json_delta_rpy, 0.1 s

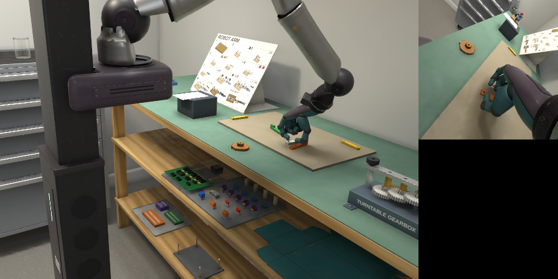R 522 -157 879, 0 0 -100, -12 99 0, 10, tips 18 29 106, 17 65 108, 6 44 74, -10 40 66, -21 39 60. Base. Camera -322 -919 1301, 54 77 -36, 83 -56 4

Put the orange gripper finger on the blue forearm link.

{"arm": {"position": {"x": 0.1, "y": -0.3, "z": -4.5}}}
